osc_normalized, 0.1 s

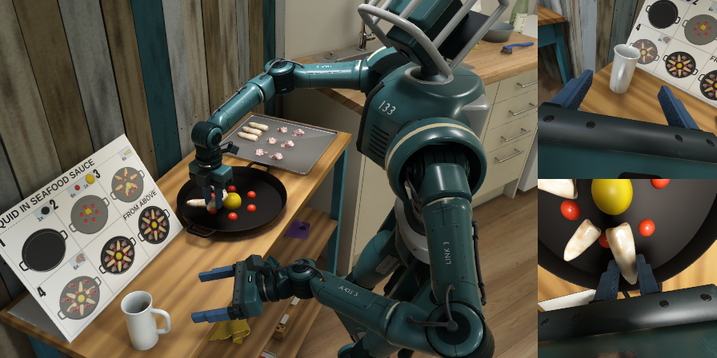R 530 -61 68, -1 0 -100, -88 47 1, 25. L 496 339 135, 97 1 -25, 2 -100 1, 94. Base. Camera 334 1002 871, 3 -83 -56, -100 -4 -1

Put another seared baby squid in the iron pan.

[0.003, 0.015, -0.081, -0.005, 0.002, 0.005, 0.68, 0.000, 0.000, 0.000, 0.000, 0.000, 0.000, -0.71, 0.000, 0.000, 0.000]
